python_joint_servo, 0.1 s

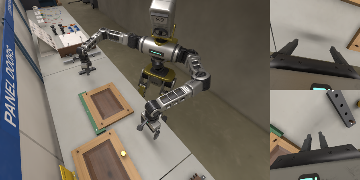R joints 105 94 -109 100 -92 86 -116, 338 -507 81, 0 0 -100, -84 -54 0, 25. L joints 102 25 -113 65 -72 79 8, 564 180 113, 0 0 -100, -46 -89 0, 110. Torso joints 413. Base. Camera 915 279 825, -59 -33 -73, -50 87 1
right.servo_j([1.827, 1.641, -1.900, 1.752, -1.599, 1.498, -2.026])
right.gripper.move(0.025)
left.servo_j([1.784, 0.434, -1.966, 1.127, -1.259, 1.387, 0.146])
left.gripper.move(0.110)
torso.move(0.413)
base.move(0.000, 0.000, 0.000)

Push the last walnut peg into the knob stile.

right.servo_j([1.893, 1.789, -1.915, 1.777, -1.641, 1.559, -2.140])
left.servo_j([1.786, 0.434, -1.966, 1.127, -1.259, 1.388, 0.147])
